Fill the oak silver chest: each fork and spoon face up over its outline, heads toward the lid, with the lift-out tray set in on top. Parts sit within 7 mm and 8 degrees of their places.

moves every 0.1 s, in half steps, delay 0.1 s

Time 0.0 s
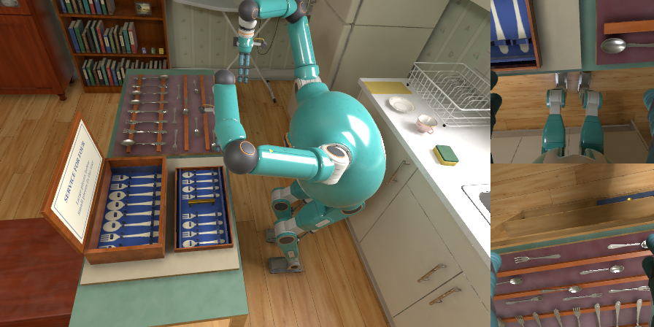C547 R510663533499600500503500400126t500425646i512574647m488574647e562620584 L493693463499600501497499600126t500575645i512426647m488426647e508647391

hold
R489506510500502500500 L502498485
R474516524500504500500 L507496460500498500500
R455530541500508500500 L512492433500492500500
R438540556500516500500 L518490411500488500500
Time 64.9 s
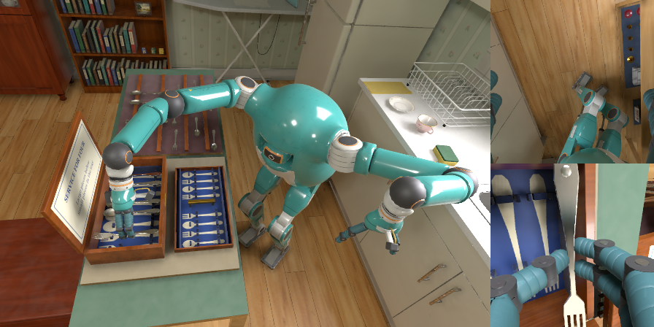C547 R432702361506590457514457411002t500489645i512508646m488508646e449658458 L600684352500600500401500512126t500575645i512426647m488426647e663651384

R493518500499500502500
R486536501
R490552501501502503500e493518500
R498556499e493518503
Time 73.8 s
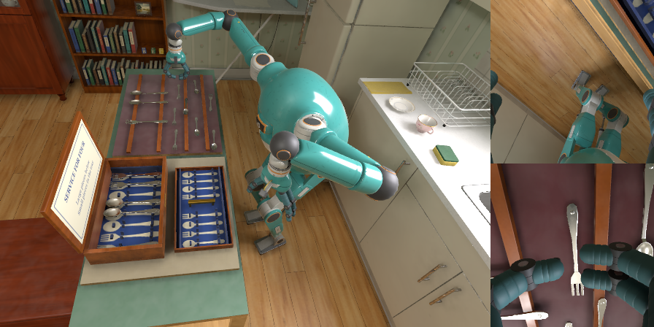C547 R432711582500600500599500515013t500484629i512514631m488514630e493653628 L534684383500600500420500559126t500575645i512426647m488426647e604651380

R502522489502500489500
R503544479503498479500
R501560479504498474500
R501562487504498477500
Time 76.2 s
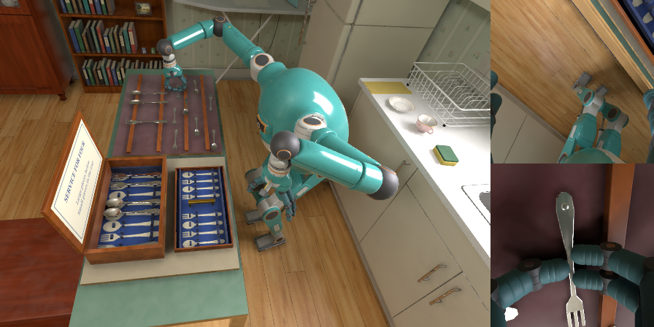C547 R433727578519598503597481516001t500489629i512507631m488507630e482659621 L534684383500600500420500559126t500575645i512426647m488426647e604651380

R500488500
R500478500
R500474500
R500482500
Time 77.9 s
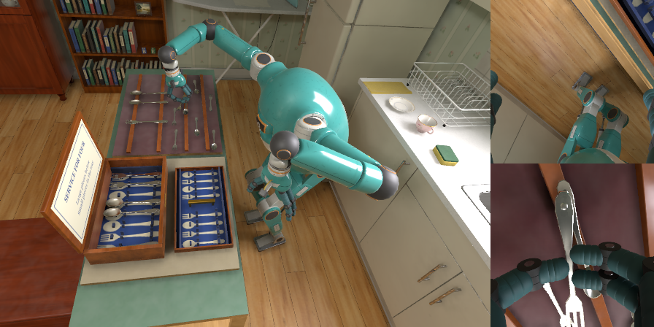C547 R444718541522597497596477484001t500489629i512506631m488507630e469659608 L534684383500600500420500559126t500575645i512426647m488426647e604651380

R530500399498536496500
R530500399498536496500e469500439
R530500399498536496500e471496436
R532500400498536496500e473500435
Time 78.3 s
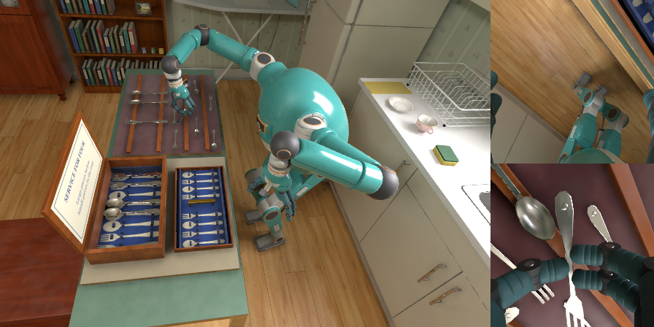C547 R451718518523597490588474460001t500489629i512506631m488507630e462660596 L534684383500600500420500559126t500575645i512426647m488426647e604651380

R532500400498536496500e476502435
R530500399498536496500e479500429
R531498397498534496500e482500429
R533500398496534495500e486500426
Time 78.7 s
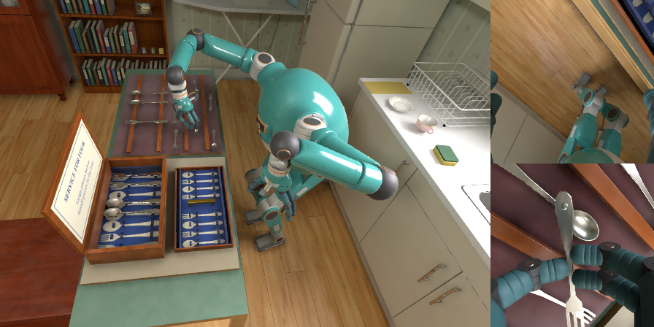C547 R458718496522596482573472438001t500489629i512506631m488507630e456660580 L534684383500600500420500559126t500575645i512426647m488426647e604651380

R533500398495536497500e491494425
R530498399497536498500
R530496399497536498500
R533498398497536498500
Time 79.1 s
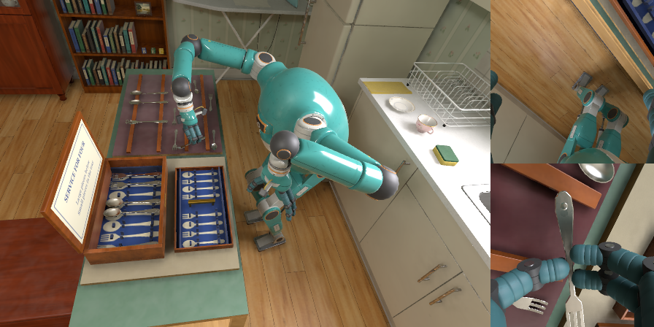C547 R465718473519595474554468422001t500489629i512506631m488507630e454659563 L534684383500600500420500559126t500575645i512426647m488426647e604651380

R533494398496536500500e511486416
R533492398494536499500e518480415
R532488400494534499500
R530486399496532500500
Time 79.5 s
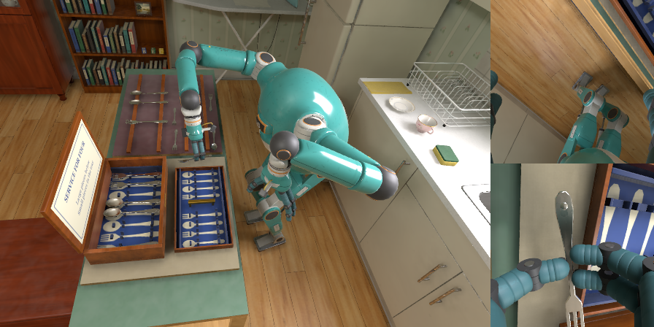C547 R473717450512594468530465411001t500489629i512506631m488507630e456657543 L534684383500600500420500559126t500575645i512426647m488426647e604651380

R531488397497528498500
R531486402498520499500e543492412
R525488419497512501500e542490425
R520490440
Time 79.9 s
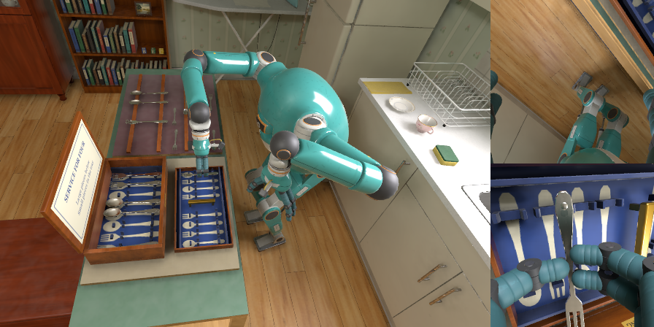C547 R478715430507593464513463408001t500489629i512506631m488507630e464655523 L534684383500600500420500559126t500575645i512426647m488426647e604651380

R510496468
hold
hold
R499500502
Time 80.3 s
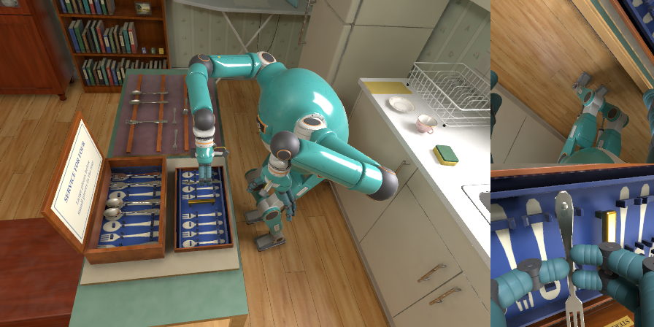C547 R482713419505593463510463408001t500489629i512506631m488507630e469655515 L534684383500600500420500559126t500575645i512426647m488426647e604652380

R499502497
R499512483500498500500
R497526470502496501500
R498536476
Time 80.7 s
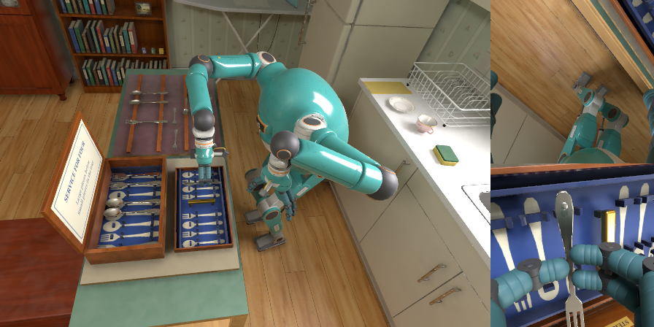C547 R482714418505593463510462408001t500489629i512506631m488507630e470656514 L534684383500600500420500559126t500575645i512426647m488426647e604652380

R498540487
R500532496
R501522498
R500510500
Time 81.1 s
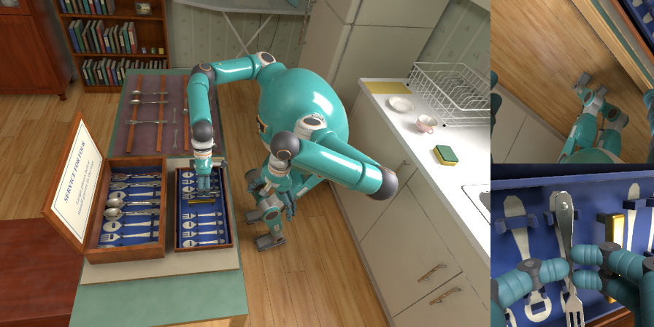C547 R481722414505593464512463408001t500489629i512506631m488507630e471661510 L534684383500600500420500559126t500575645i512426647m488426647e604652380

hold
hold
Rt500505497i500496497m500498499
Rt500502499i500499499m500499500
Rt500499500i500501500m500501500
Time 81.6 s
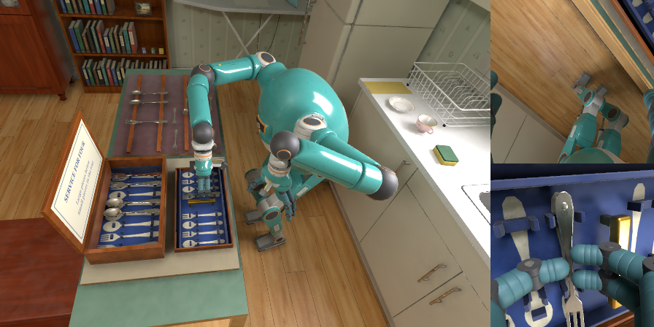C547 R481723414505593463512463408001t500489629i512506631m488507630e471662510 L534684383500600500420500559126t500575645i512426647m488426647e604652380

Rt500497500i500502500m500502500
Rt500496500i500504500m500504500
Rt500495500i500508500m500507500
Rt500497500
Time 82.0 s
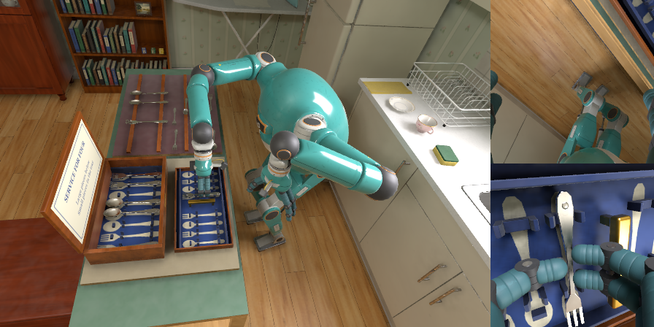C547 R481723414505593463512463408005t500487629i512508631m488508630e471662510 L534684383500600500420500559126t500575645i512426647m488426647e604652380

Rm500505500
hold
hold
hold
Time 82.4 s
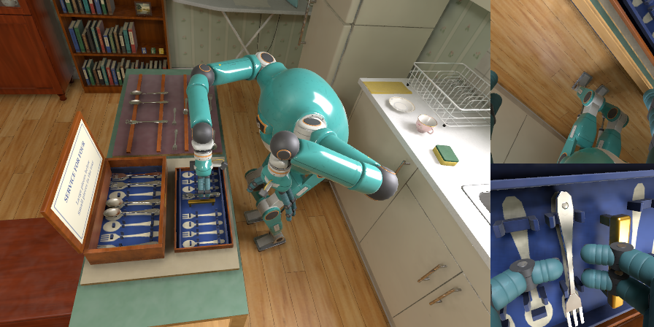C547 R481723414505593463512463408015t500483629i512515631m488515630e471662510 L534684383500600500420500559126t500575645i512426647m488426647e604652380

hold
R500496500
R499476502
R498454508
R495446525500498500500e488462523
R490452543500494500500
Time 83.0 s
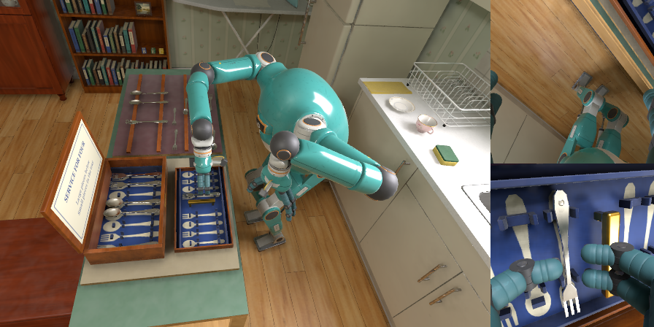C547 R481719415505593463511463408015t500483629i512515631m488515630e471660511 L534684383500600500420500559126t500575645i512426647m488426647e604652380

R481468570503486502500
R475484592506476501500
R474492601509468501500e460496579
R473498603511462502500e467496578
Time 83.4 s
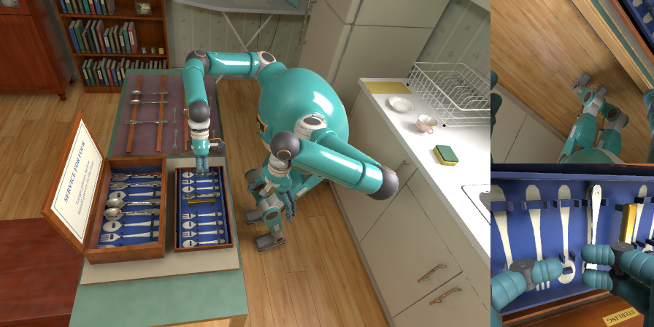C547 R477710430508594466522465409015t500484629i512515631m488515630e464654524 L534684383500600500420500559126t500575645i512426647m488426647e604651380

R474500601510460503500
R474502601510462503500
R473500600510462503500
R473500600509462505500e486500573
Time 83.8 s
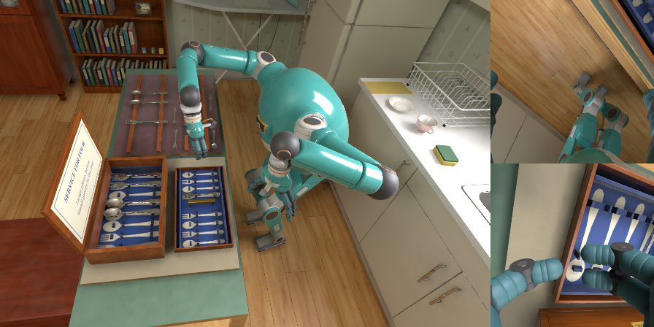C547 R472710452514596475548472417015t500484629i512515631m488515630e457655542 L534684383500600500420500559126t500575645i512426647m488426647e604651380

R474500601508462507500e491498578
R474500601508462507500e494500576
R474500601508462507500e500496574
R474498601508460507500
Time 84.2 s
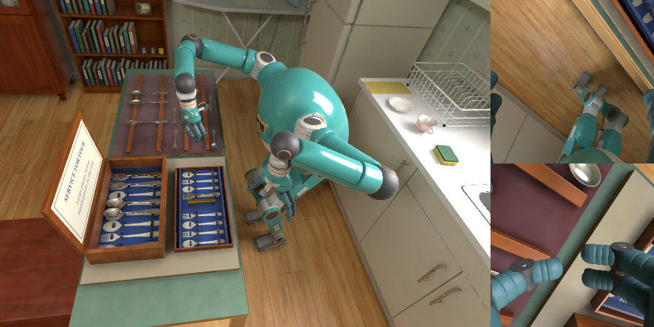C547 R466710475515598485571479433015t500484629i512515631m488515630e455655559 L534684383500600500420500559126t500575645i512426647m488426647e604651380

R474500601508460507500
R475500600505462508500
R475500600504462509500e519494581
R474500601504462509500
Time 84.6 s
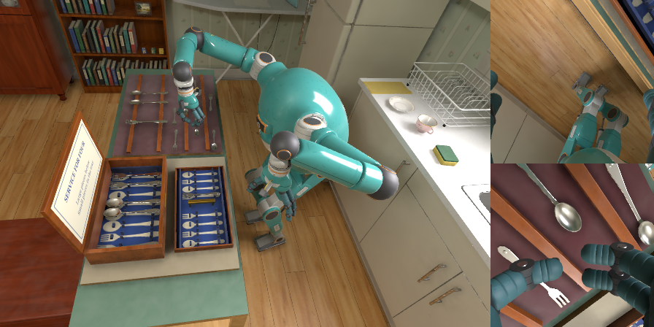C547 R460710498512599493589486456015t500484629i512515631m488515630e456655577 L534684383500600500420500559126t500575645i512426647m488426647e604651380

R474498601504462509500
R474500601504462509500
R474500601504462509500
R474500601502462508500
